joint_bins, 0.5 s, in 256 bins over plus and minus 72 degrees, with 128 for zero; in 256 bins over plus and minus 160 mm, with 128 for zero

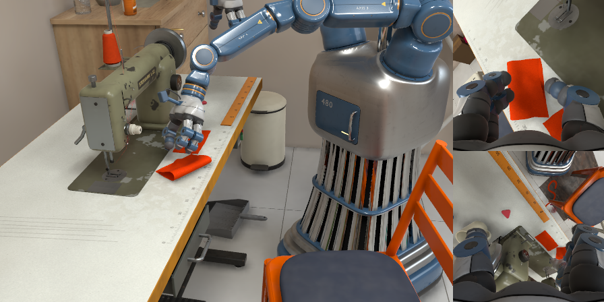R joints 5 18 14 104 -27 65 -69, 443 -192 1023, 0 0 -100, 0 100 0, 115, tips 0 -72 116, 15 70 117, -15 70 117. L joints -35 91 -53 40 0 39 125, 736 9 830, 59 31 -75, 12 -95 -30, 45, tips 0 35 116, 15 -33 117, -15 -33 117. Torso joints 122. Camera 1244 1003 1395, -48 -74 -47, -83 56 -4

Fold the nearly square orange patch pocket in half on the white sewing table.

128 128 128 128 128 128 128 255 128 128 128 128 128 128 128 128 128 112 102 127 175 126 110 119 101 128 128 128 128 128 128 128 128 128 128
